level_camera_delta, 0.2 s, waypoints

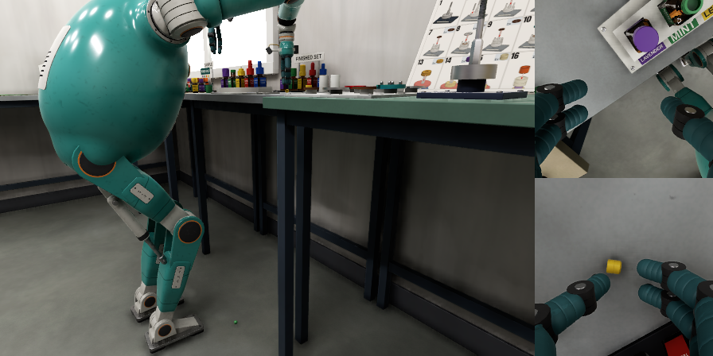R 80 -24 1347, 1 100 2, -3 -2 100, 22, tips 0 -20 145, 12 19 146, -12 19 146. L -215 -154 1410, 0 100 0, -7 0 -100, 60, tips 0 40 146, 12 -37 147, -12 -38 147. Base. Camera 883, 0 28 96, 100 2 0

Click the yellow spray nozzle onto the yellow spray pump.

R500500500500549501501t500500500i500500500m500500500 L500501500500500500501t500500500i500500500m500500500
